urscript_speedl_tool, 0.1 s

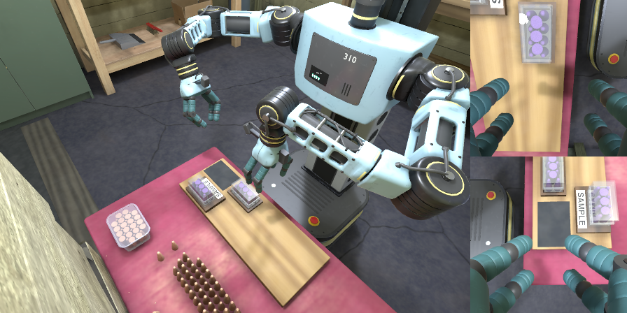R -84 516 626, 32 86 -39, -77 0 -63, 28, tips 19 -22 131, 19 22 131, -19 22 131, -19 -22 131. L 84 548 437, -1 100 0, 77 1 64, 69, tips 19 43 131, 19 -43 131, -19 -42 131, -19 43 131. Base. Camera 710, 0 73 68, 100 0 0

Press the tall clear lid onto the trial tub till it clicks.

speedl(in_tool([0.000, 0.000, 0.000, 0.00, 0.00, 0.00]), a=5) # right
rq_move(191) # right
set_thumb([0.000, 0.000, 0.000]) # right
set_index([0.000, 0.000, 0.000]) # right
set_middle([0.000, 0.000, 0.000]) # right
set_ring([0.000, 0.000, 0.000]) # right
speedl(in_tool([-0.054, 0.024, -0.053, 0.00, 0.00, 0.00]), a=5) # left
rq_move(95) # left
set_thumb([0.000, 0.000, 0.000]) # left
set_index([0.000, 0.000, 0.000]) # left
set_middle([0.000, 0.000, 0.000]) # left
set_ring([0.000, 0.000, 0.000]) # left
set_base([0.000, 0.000, 0.00])
